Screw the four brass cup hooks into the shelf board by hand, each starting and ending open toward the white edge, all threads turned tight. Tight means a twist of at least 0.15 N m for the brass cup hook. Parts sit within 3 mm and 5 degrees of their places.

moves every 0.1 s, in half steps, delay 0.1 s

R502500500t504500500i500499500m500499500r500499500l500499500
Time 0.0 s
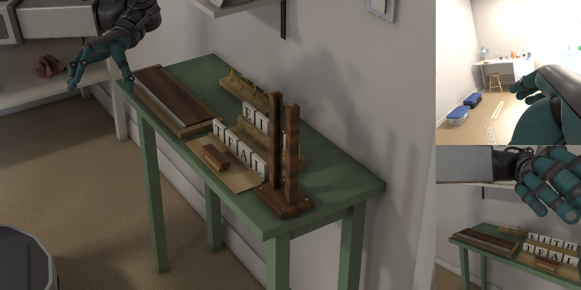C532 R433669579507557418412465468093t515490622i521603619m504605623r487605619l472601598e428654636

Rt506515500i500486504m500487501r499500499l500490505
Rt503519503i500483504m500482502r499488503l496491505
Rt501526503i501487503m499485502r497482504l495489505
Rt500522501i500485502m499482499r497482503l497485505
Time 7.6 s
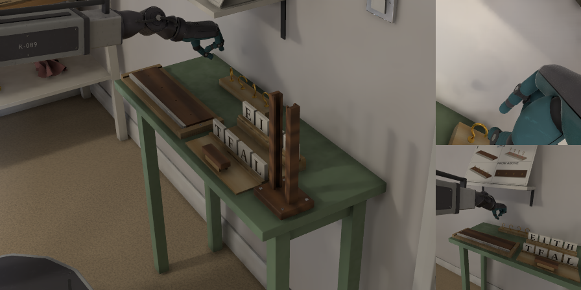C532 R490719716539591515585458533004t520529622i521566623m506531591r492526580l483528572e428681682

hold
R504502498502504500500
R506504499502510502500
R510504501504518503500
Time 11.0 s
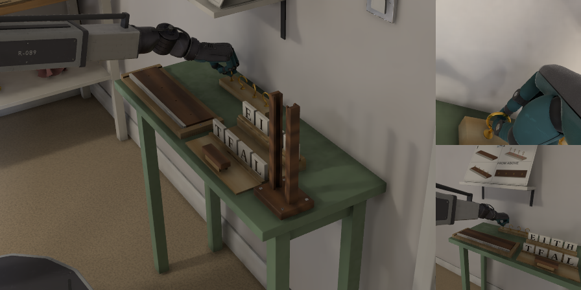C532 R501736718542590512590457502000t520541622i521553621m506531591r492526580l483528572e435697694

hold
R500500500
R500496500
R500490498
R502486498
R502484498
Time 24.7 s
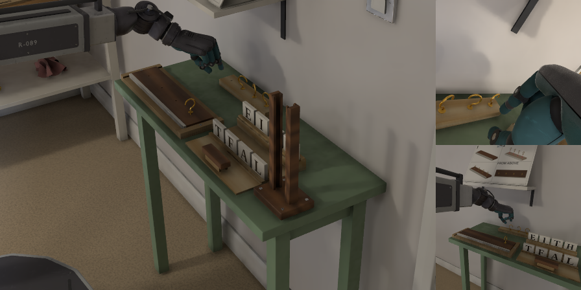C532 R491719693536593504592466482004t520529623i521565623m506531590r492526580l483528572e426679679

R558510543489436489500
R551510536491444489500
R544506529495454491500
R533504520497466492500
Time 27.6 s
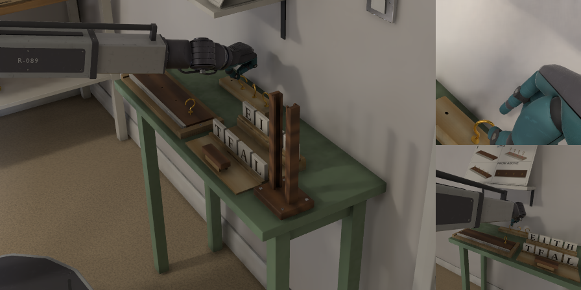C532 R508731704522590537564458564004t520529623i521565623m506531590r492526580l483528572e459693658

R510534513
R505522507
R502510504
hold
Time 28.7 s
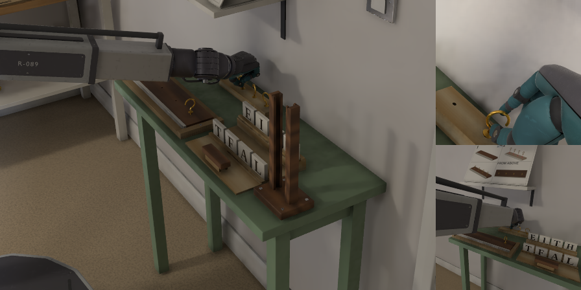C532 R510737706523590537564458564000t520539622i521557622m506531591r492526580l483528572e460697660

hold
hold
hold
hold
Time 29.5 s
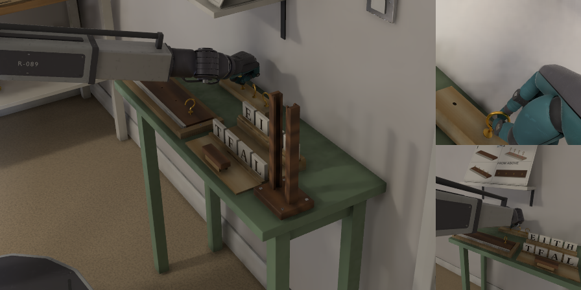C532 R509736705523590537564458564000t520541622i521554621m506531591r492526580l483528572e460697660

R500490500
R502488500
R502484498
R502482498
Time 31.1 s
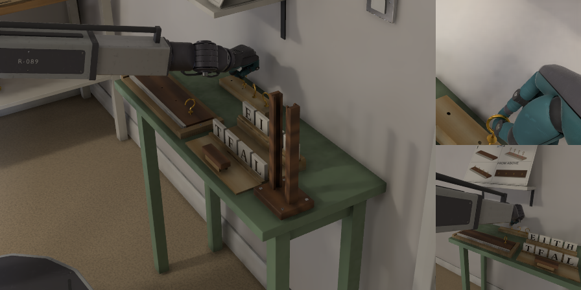C532 R509732706523590537564458564000t521541622i521553621m506531591r492526580l483528572e459693660

hold
hold
hold
hold
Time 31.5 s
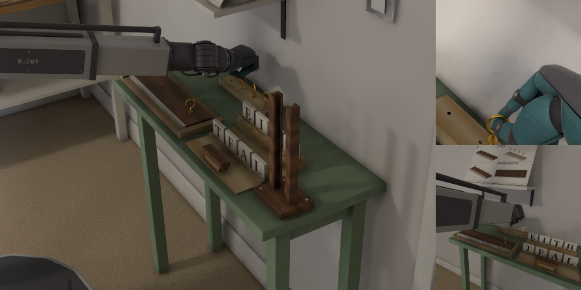C532 R509732706523590537564458564000t521541622i521553621m506531591r492526580l483528572e459693660

hold
hold
R496500502
R491498505
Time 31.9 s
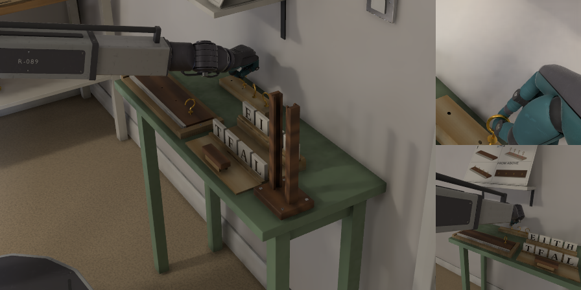C532 R509732706523590537564458564000t521541622i521553621m506531591r492526580l483528572e459693660

R487498506
R488498503
R494498503
hold
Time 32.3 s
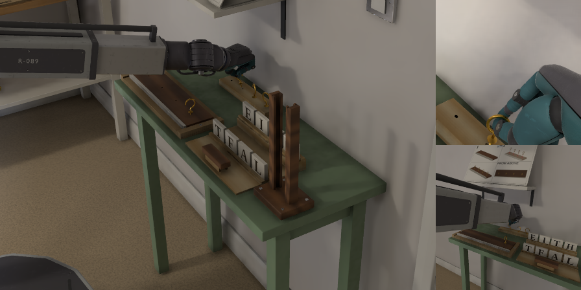C532 R506731707523590537564458564000t521541622i521553621m506531591r492526580l483528572e457693661

hold
hold
hold
R500500498
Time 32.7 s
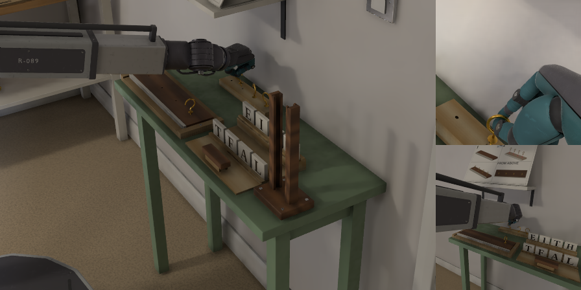C532 R506731707523590537564458564000t521541622i521553621m506531591r492526580l483528572e457693661

hold
hold
hold
hold
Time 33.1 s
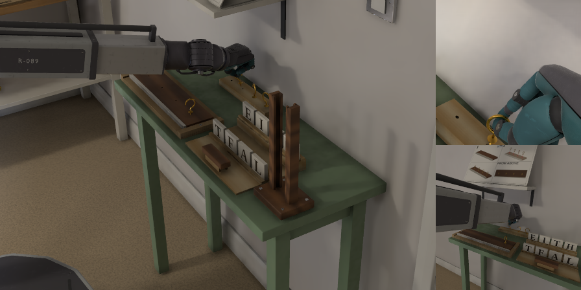C532 R506731707523590537564458564000t521541622i521553621m506531591r492526580l483528572e457693661

hold
hold
hold
hold
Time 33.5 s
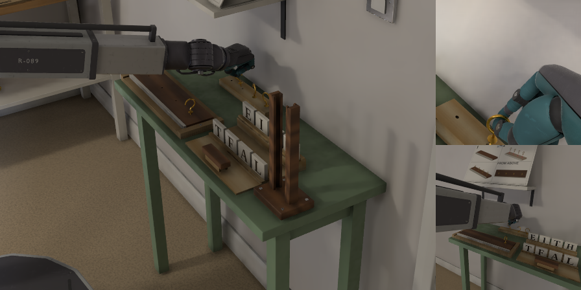C532 R506731707523590537564458564000t521541622i521553621m506531591r492526580l483528572e457693661

hold
hold
hold
R500500500
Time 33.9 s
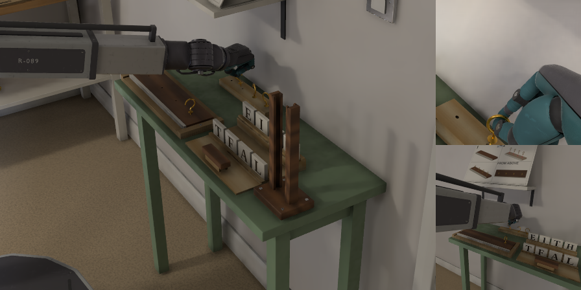C532 R506731707523590537564458564000t521541622i521553621m506531591r492526580l483528572e457693661

R498500502
hold
hold
R500500498
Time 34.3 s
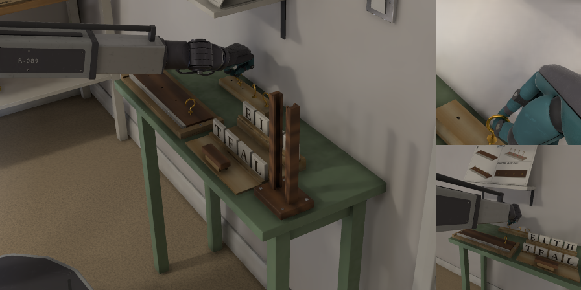C532 R506731707523590537564458564000t521541622i521553621m506531591r492526580l483528572e456693662

hold
hold
hold
hold
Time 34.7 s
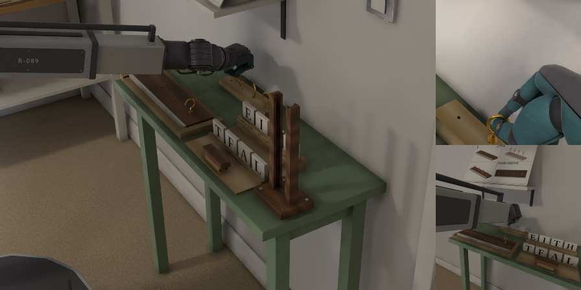C532 R506731707523590537564458564000t521541622i521553621m506531591r492526580l483528572e456693661

hold
hold
hold
hold
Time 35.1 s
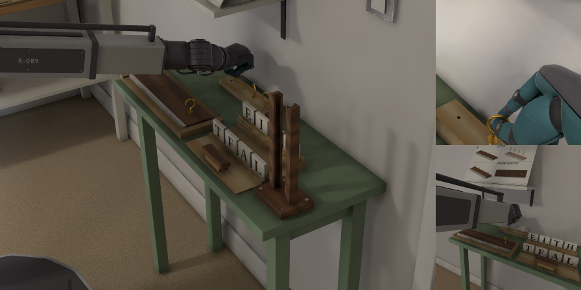C532 R506731707523590537564458564000t521541622i521553621m506531591r492526580l483528572e456693661

hold
hold
hold
R502502500
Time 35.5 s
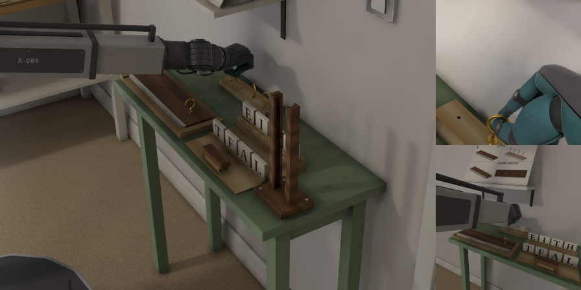C532 R506731707523590537564458564000t521541622i521553621m506531591r492526580l483528572e456693661

R504504501
R506504501
R508506501
R508506501
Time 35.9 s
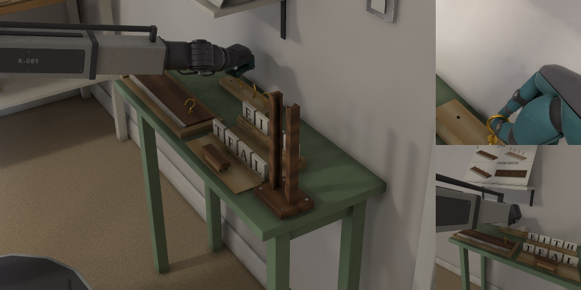C532 R507732708523590537564458564000t521541622i521553621m506531591r492526580l483528572e457694662

R508506501
R506508501
R506508501
R504506500
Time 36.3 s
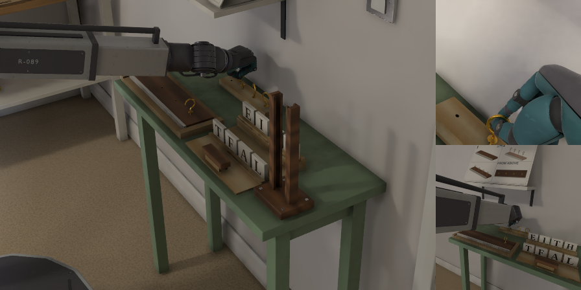C532 R508734708522590537564458564000t521541622i521553621m506531591r492526580l483528572e459695662

hold
hold
R500500498
hold
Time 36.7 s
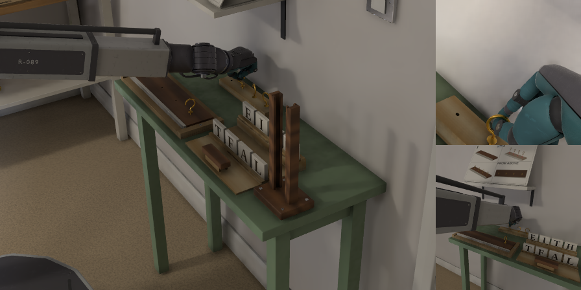C532 R508734708523590537564458564000t521541622i521553621m506531591r492526580l483528572e459695662

hold
R504500498
R505500495
R505500493
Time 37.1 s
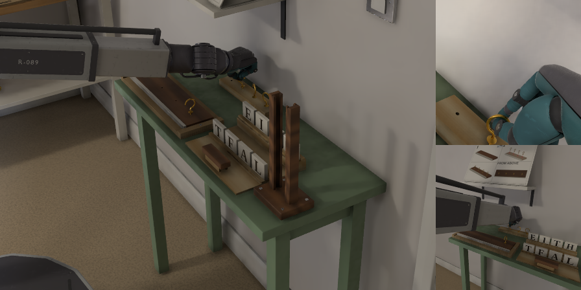C532 R508734708523590537564458564000t521541622i521553621m506531591r492526580l483528572e459696662

R505500491
R507502491
R507504493
R505506495
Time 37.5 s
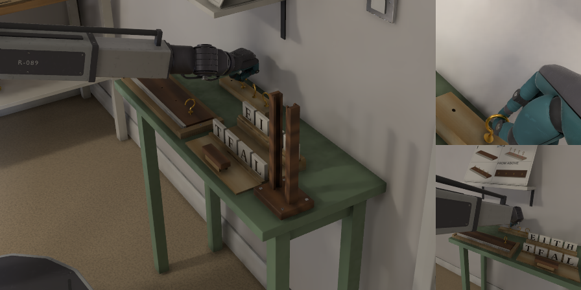C532 R510735707523590537564458564000t521541622i521553621m506531591r492526580l483528572e460696661

R503506496
R502506498
R502504500
R502502500
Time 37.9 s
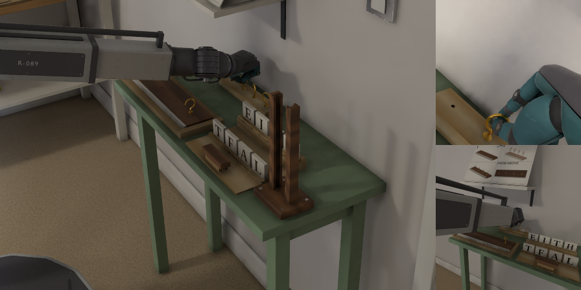C532 R510736706523590537564458564000t520541622i521553621m506531591r492526580l483528572e460697661

hold
hold
R500502500
R498504500
R496504502
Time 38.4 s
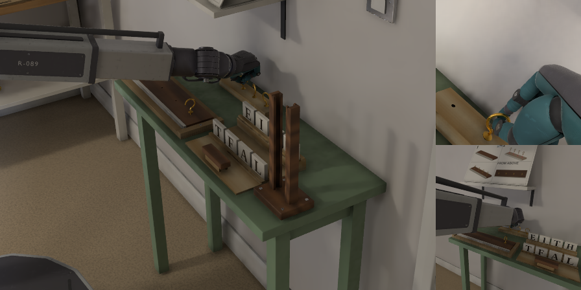C532 R510737706523590537564458564000t520541622i521553621m506531591r492526580l483528572e460697661

R496502502
R498498500
R500494500
R500492500
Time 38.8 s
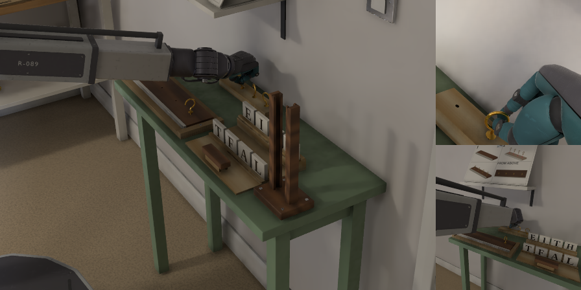C532 R509737707523590537564458564000t520541622i521553621m506531591r492526580l483528572e460697661

R500490498
R502486498
R502484498
R502482500
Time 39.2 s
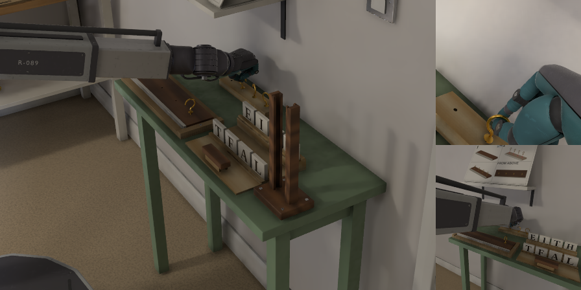C532 R509734707523590537564458564000t520541622i521553621m506531591r492526580l483528572e459695661

R500484500
hold
R502496498
hold
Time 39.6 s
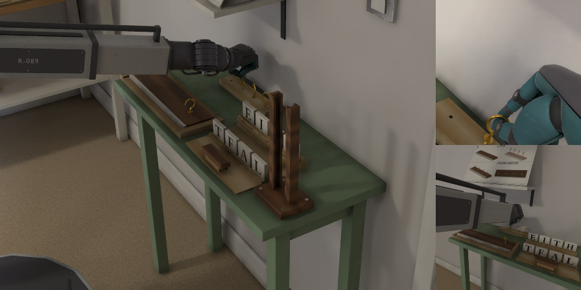C532 R509732707523590537564458564000t520541622i521553621m506531591r492526580l483528572e459693661

hold
hold
hold
R500500498500502500500
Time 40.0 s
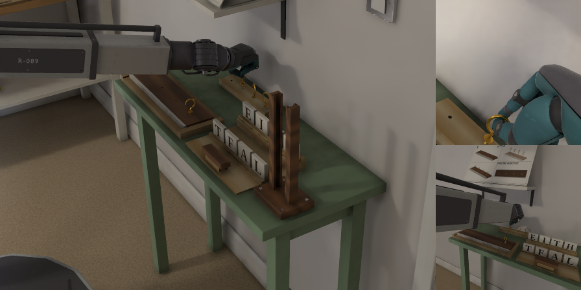C532 R509731707523590537564458564000t520541622i521553621m506531591r492526580l483528572e459693661

R494496497500508502500
R487492496498514502500
R477484493497526504500
R467478490497536504500
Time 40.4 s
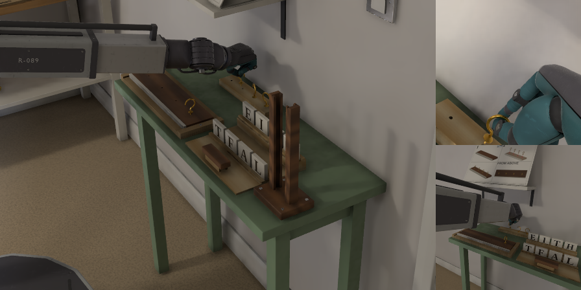C532 R507730706524591534570459559000t520541622i521553621m506531591r492526580l483528572e453691663

R460474487499542504500
R458476487499546506500
R458478489499546506500
R458478487499548506500
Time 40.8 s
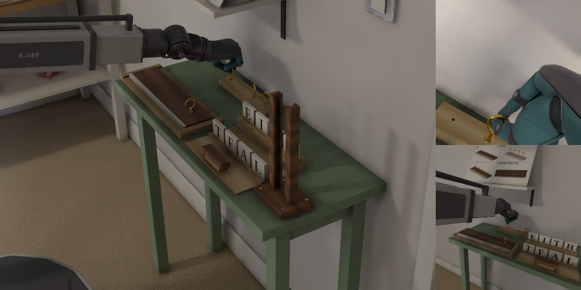C532 R499725703529592525586463534000t521541622i521553621m506531591r492526580l483528572e437685669

R456480485499550506500
R454484484499556508500
R449486482499562510500
R445490481501568508500
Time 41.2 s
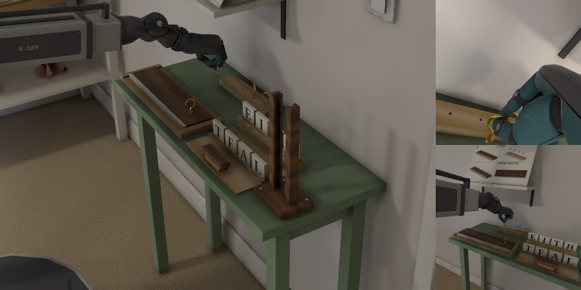C532 R488722700531594513595469499000t521541622i521553621m506531591r492526580l483528572e424679679

R443494479501570508500
R443500479503568508500
R443508481503568510500
R445516481505566509500
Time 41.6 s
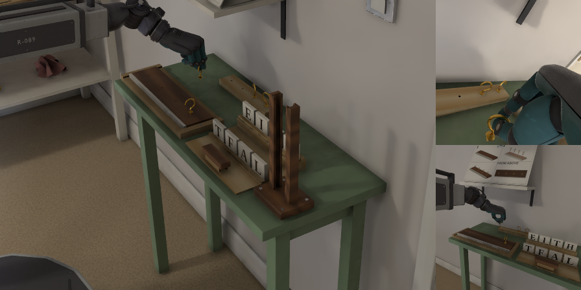C532 R476721695530595501584474452000t521541622i521553621m506531591r492526580l483528572e416678691

R445522481505566507500
R451526480505560507500
R458526483505552507500
R470520488503538506500
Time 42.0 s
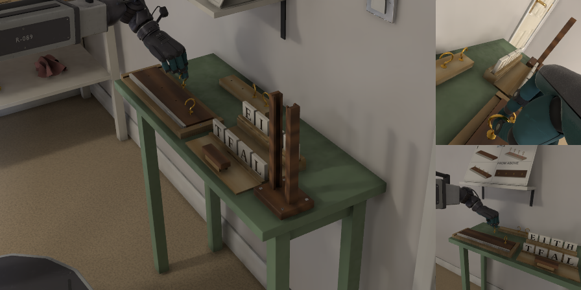C532 R464725691525597493555480419000t521541622i521553621m506531591r492526580l483528572e416680699

R481516492500526504500
R489510495500514504500
hold
hold
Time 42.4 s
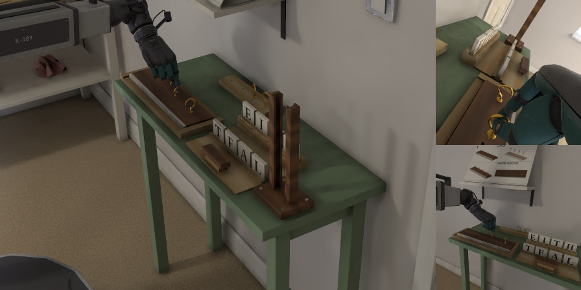C532 R460728690522597491541482411000t521541622i521553621m506531591r492526580l483528572e417681701

hold
hold
hold
R498504502501502494500
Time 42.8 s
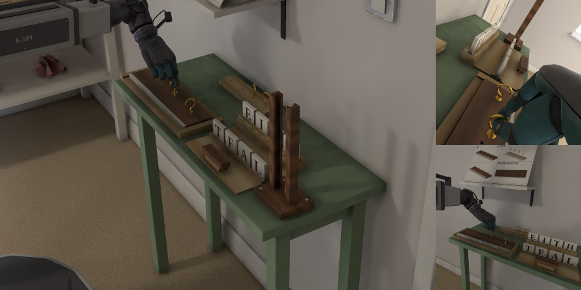C532 R460728690521597491541482411000t521541622i521553621m506531591r492526580l483528572e417681701

R497508504501502488500
R497510506500500486500
R499510504498500486500
R500506502499500490500
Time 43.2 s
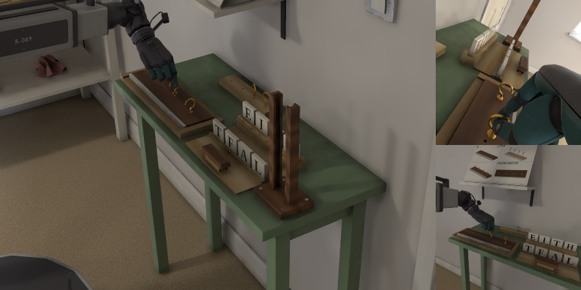C532 R460730691529595491539479410000t521541622i521553621m506531591r492526580l483528572e413685702

R500502500
hold
hold
hold
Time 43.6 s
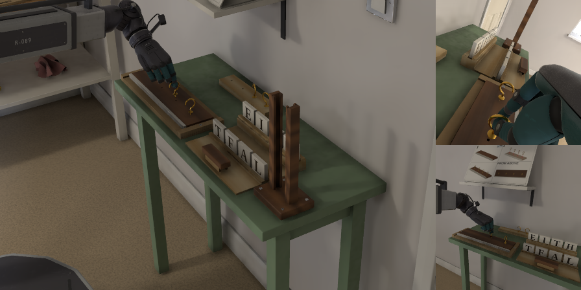C532 R459730691532594490538477410000t521541622i521553621m506531591r492526580l483528572e412685702

hold
hold
R504500500500498502500
R504500500500494502500
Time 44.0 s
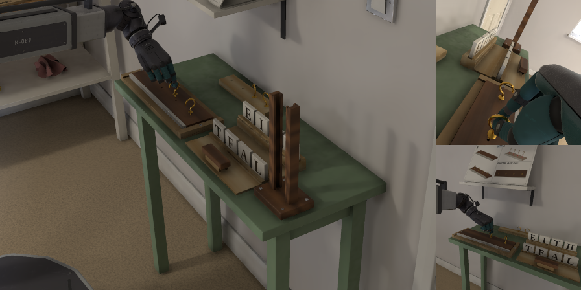C532 R459730691532594490539478411000t521541622i521553621m506531591r492526580l483528572e412685702

R502502498498494502500
R502502498498494502500
hold
hold
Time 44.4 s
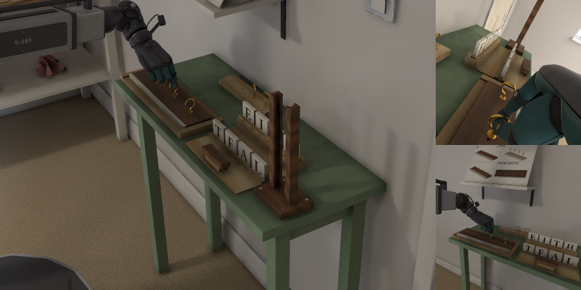C532 R460730691531595491543477413000t521541622i521553621m506531591r492526580l483528572e412685701

hold
hold
R502502498
R503504496500502500500
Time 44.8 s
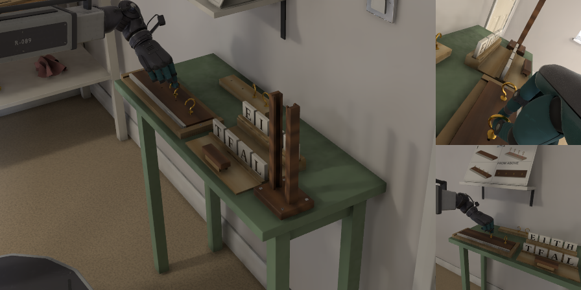C532 R460730691531595491543477413000t521541622i521553621m506531591r492526580l483528572e412685701

R503506496
R503508496
R501508494
R501508494
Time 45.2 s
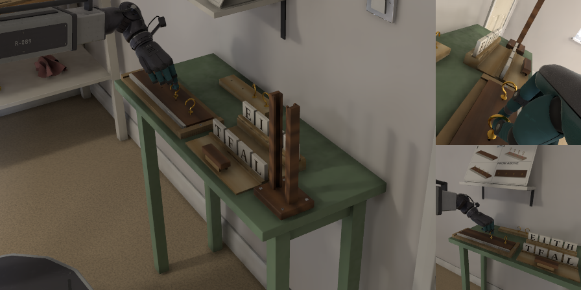C532 R460732691531595490542477412000t521541622i521553621m506531591r492526580l483528572e412687701

R501508496
R504506498
R502506498
hold
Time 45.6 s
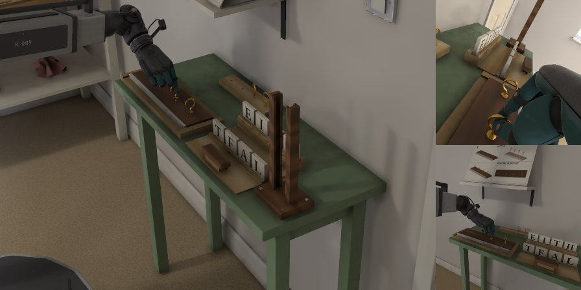C532 R460733690531595490542477412000t520541622i521553621m506531591r492526580l483528572e412688700

R502504500t500503499
hold
Rt500504499
hold
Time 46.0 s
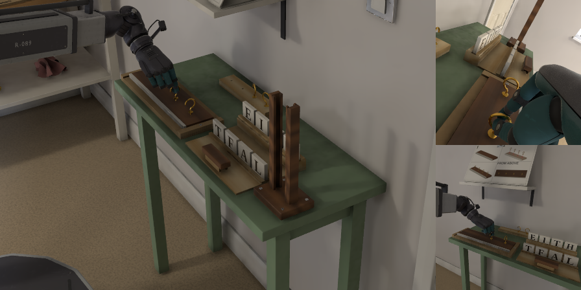C532 R460734690531595491542477412000t520541622i521553621m506531591r492526580l483528572e412688700

Rt500491501i500509502
Rt501481500i500508502
Rt500483500i500508502
Rt500493500i500506501
Rt499502500
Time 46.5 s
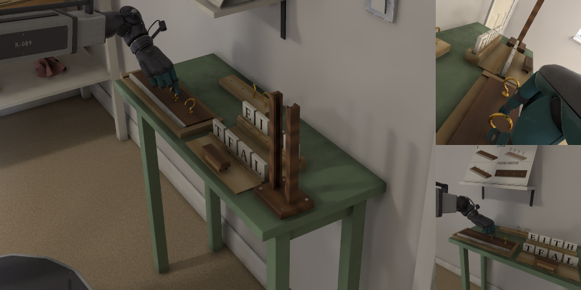C532 R460734690531595490542477412007t521525622i521563623m506531590r492526580l483528572e412688700

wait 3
Rt500501500
hold
hold
R500490500
